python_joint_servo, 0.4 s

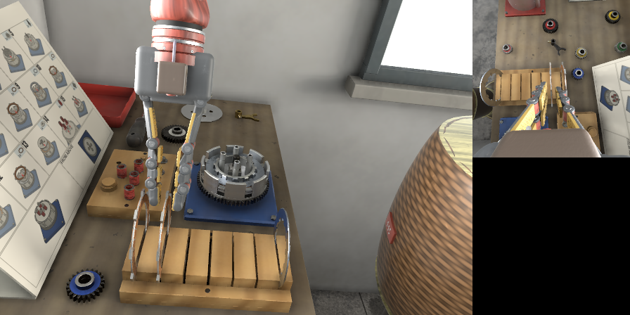R joints -9 19 32 92 34 43 -120, 563 191 945, -8 37 -92, 98 22 0, 18. Torso joints 261. Base. Camera 432 551 1256, 11 -83 -55, -97 -20 12
arm.servo_j([-0.154, 0.338, 0.558, 1.599, 0.588, 0.759, -2.090])
arm.gripper.move(0.018)
torso.move(0.261)
base.move(0.000, 0.000, 0.000)

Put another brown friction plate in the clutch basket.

arm.servo_j([-0.152, 0.339, 0.559, 1.598, 0.587, 0.759, -2.091])
arm.gripper.move(0.000)
